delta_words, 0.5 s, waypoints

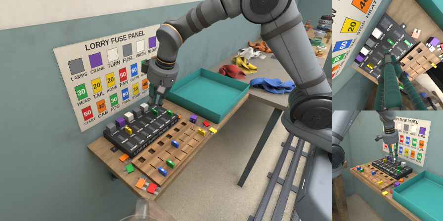R -34 433 590, -19 97 15, 74 4 67, 21. Base. Camera 542, 2 61 79, 100 -3 0

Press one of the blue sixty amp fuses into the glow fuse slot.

R right 70 down 15 near 100 ccw 33 tipright 9 B500499500
